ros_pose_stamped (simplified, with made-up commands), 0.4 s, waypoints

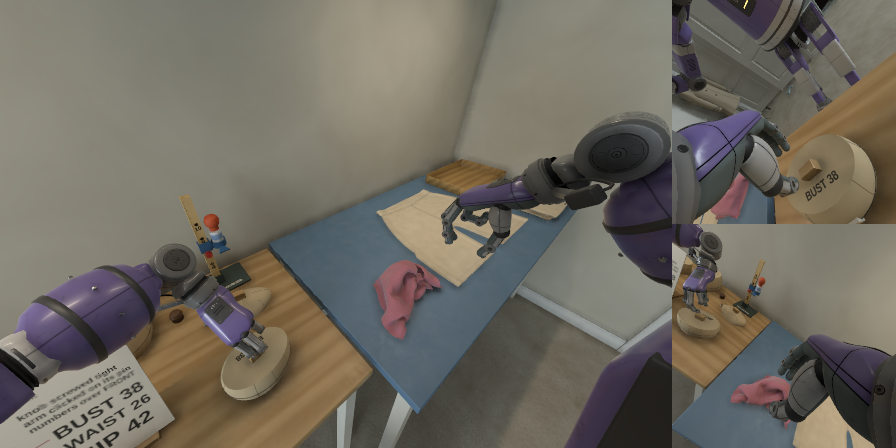R 368 -382 365, 0 0 -100, 94 33 0, 40, tips 15 19 124, 24 74 125, 7 75 125, -10 40 66. L 474 31 145, 14 -29 -95, 88 48 -2, 40, tips 15 -19 125, 24 -74 125, 7 -74 125, -10 -41 66. Base. Camera 145 -33 644, 76 -31 -57, -38 -93 0
right_pose: {position: {x: 0.3677, y: -0.3818, z: 0.3654}, orientation: {x: -0.577, y: -0.817, z: 0.000, w: 0.002}}
right_gripper: {position: 0.0401}
right_thumb: {thumb_x: 0.0151, thumb_y: 0.0193, thumb_z: 0.1241}
right_index: {index_x: 0.0238, index_y: 0.0743, index_z: 0.1254}
right_middle: {middle_x: 0.0067, middle_y: 0.0746, middle_z: 0.1252}
right_ring: {ring_x: -0.0100, ring_y: 0.0400, ring_z: 0.0660}
left_pose: {position: {x: 0.4744, y: 0.0314, z: 0.1454}, orientation: {x: 0.502, y: 0.849, z: -0.091, w: 0.136}}
left_gripper: {position: 0.0399}
left_thumb: {thumb_x: 0.0149, thumb_y: -0.0193, thumb_z: 0.1246}
left_index: {index_x: 0.0236, index_y: -0.0742, index_z: 0.1249}
left_middle: {middle_x: 0.0066, middle_y: -0.0743, middle_z: 0.1248}
left_ring: {ring_x: -0.0099, ring_y: -0.0406, ring_z: 0.0660}
base: {forward: 0.0000, left: 0.0000, turn_left: 0.000}

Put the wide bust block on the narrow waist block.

right_pose: {position: {x: 0.3676, y: -0.3819, z: 0.3652}, orientation: {x: -0.577, y: -0.817, z: 0.000, w: 0.002}}
right_thumb: {thumb_x: 0.0152, thumb_y: 0.0193, thumb_z: 0.1241}
right_index: {index_x: 0.0238, index_y: 0.0747, index_z: 0.1253}
right_middle: {middle_x: 0.0066, middle_y: 0.0750, middle_z: 0.1252}
right_ring: {ring_x: -0.0100, ring_y: 0.0399, ring_z: 0.0661}
left_pose: {position: {x: 0.4742, y: 0.0314, z: 0.1131}, orientation: {x: 0.500, y: 0.850, z: -0.091, w: 0.137}}
left_gripper: {position: 0.0181}
left_thumb: {thumb_x: 0.0155, thumb_y: -0.0314, thumb_z: 0.1221}
left_index: {index_x: 0.0231, index_y: -0.0678, index_z: 0.1247}
left_middle: {middle_x: 0.0061, middle_y: -0.0681, middle_z: 0.1241}
left_ring: {ring_x: -0.0099, ring_y: -0.0408, ring_z: 0.0656}
base: {forward: -0.0001, left: 0.0001, turn_left: 0.000}
